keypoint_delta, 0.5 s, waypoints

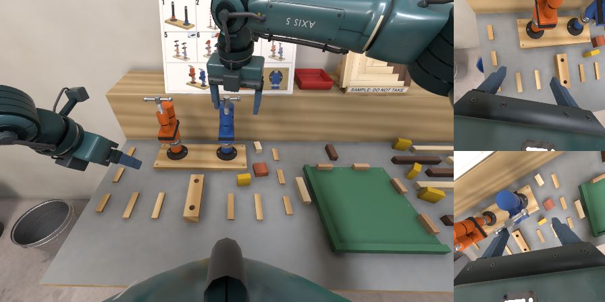R 23 246 419, 5 98 20, 97 0 -25, 89. L -254 318 306, 17 87 47, 94 0 -35, 91. Base. Head 0 44. Camera 501, 0 69 72, 100 0 0

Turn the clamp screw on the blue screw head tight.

R498500512493499504501502500 L499501502500500499500501499 B500500500
